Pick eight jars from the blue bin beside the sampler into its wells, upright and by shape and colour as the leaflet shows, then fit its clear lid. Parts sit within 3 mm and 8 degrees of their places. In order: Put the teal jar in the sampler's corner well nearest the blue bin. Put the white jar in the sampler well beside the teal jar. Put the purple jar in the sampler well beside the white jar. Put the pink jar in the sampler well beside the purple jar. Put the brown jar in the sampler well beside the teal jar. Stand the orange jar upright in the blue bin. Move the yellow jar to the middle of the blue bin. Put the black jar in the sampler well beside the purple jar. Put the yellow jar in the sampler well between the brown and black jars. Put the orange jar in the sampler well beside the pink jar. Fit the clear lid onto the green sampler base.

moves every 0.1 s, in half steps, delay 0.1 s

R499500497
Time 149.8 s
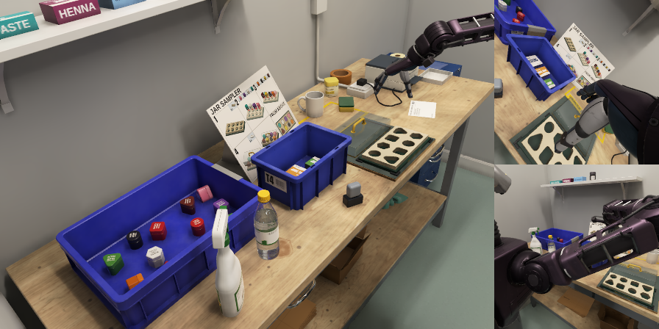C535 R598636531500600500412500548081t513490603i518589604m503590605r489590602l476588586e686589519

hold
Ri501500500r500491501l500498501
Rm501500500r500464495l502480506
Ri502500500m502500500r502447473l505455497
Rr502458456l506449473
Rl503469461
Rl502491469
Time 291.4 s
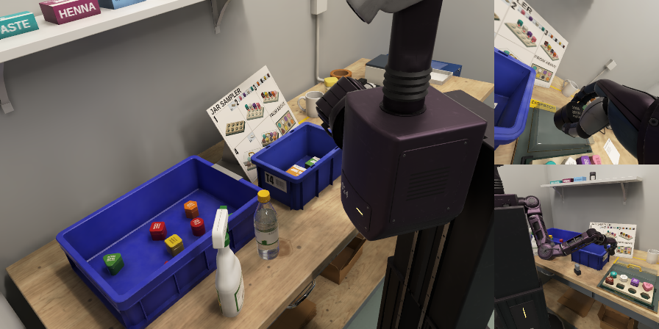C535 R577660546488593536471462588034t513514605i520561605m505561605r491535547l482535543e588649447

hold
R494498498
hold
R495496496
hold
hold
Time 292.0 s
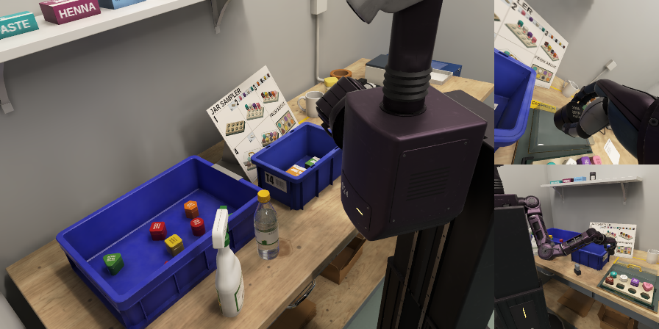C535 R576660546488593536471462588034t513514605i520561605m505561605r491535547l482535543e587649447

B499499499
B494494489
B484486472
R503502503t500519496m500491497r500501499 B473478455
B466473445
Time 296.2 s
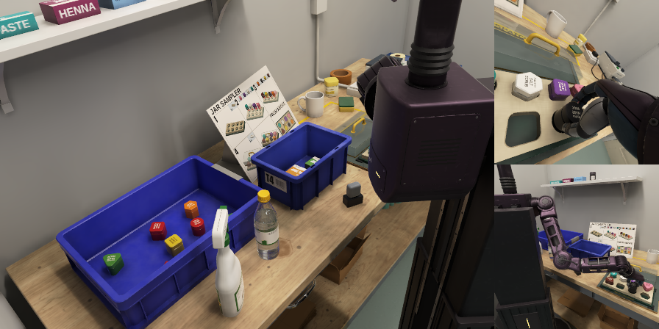C535 R628691558497600509490491599034t513514605i520561605m505561605r491536547l482535543e613650468

R499510497
R498510499
R498510499
R497508497
R497508497
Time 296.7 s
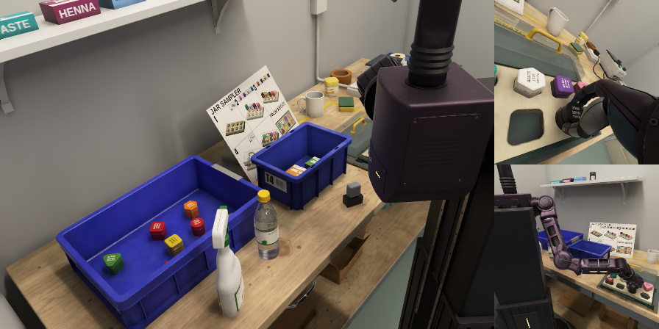C535 R628695558497600509490491599034t513514605i520561605m505561605r491536547l482535543e612650468

R499508497
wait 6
R499500497
hold
hold
Rt502513498i499493499m500493498
Rt500504500i500498500m500498500
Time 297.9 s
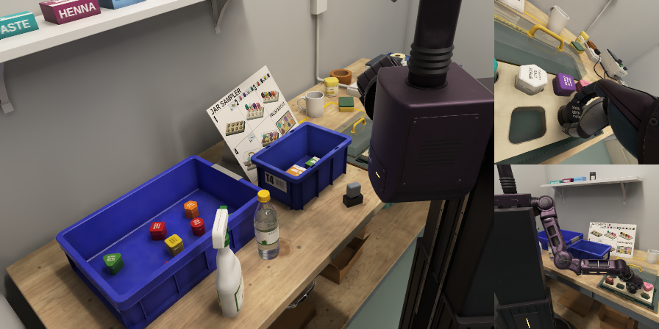C535 R628696558497600509490491599034t513514605i520561605m505561605r491536547l482535543e611651468

Rt500499500i500501500m500501500
Rt500497500i500503500m500503500
Rt500495500i500506500m500506500r500500501
Rt500489500i499513500m500514500l500499503
Rt500493500i499510500m500510500r500498505
Rr500499503l500499505
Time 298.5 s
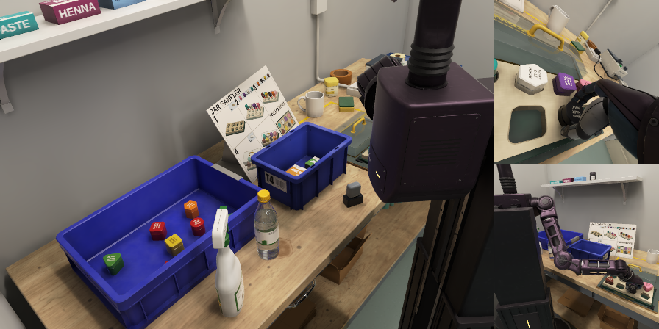C535 R628697558497600509490491599049t513507605i521569606m505569606r491536548l482534544e611651468

R496490499r500499505
R496464499500498500500t500501500r500499504l501499503
R495434496500492500500
R483402494501482498500
R467384491500474500500r500500501l500500501e534468499
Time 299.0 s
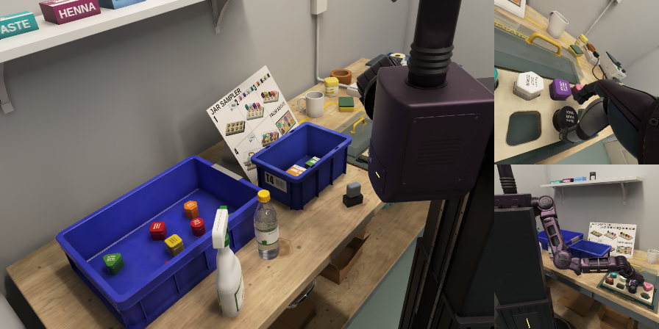C535 R627689558497600509488491599058t513504605i520574605m505574606r491534554l482533549e614649468

R441390486500470500500e525474502
R415406482500468500500e523476501
R391430478500466500500e525474496
R377452475499466502500e519478500
R370472473499468502500e513482504
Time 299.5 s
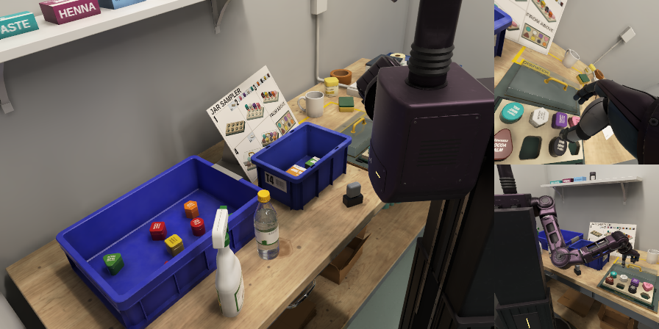C535 R610664554497600508462491592057t513505605i520574605m505574606r492534555l482533550e621642466

R366486471499468502500e500494513
R364496471499468502500e489506520
R367500470501468503500e495498528
R366502465501466503500e492498535
R369502462499466502500e478508541
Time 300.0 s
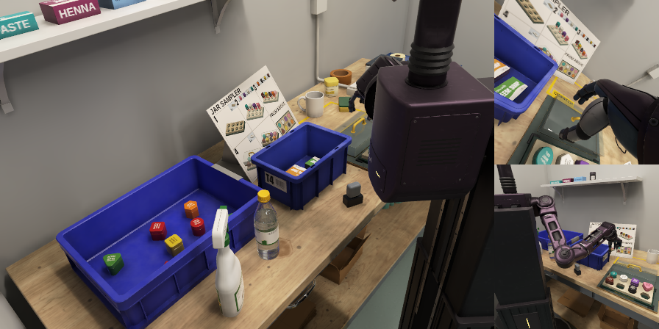C535 R576660547494600507437491577057t513505605i520574605m505574606r492534555l482533550e622640470

R369502462499468502500e468514546
R368502459499468502500e476496557
R372502454499468502500e473494561
R373502451499468502500
R374502447501468503500e453496569
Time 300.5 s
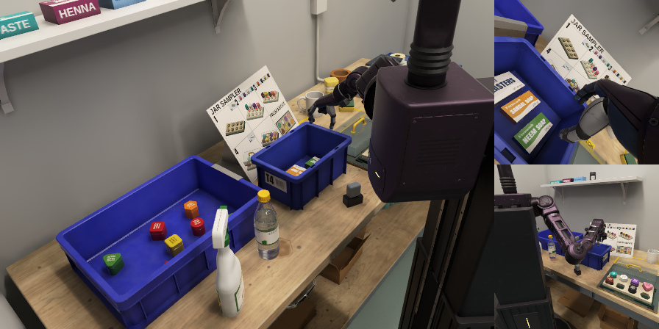C535 R542661536492600505417491555057t513505605i520574605m505574606r492534555l482533550e615640483

R376502443501468503500e450490572
R377504439499468502500
R380504438499468502500
R381504434499468502500
R381504432499468502500
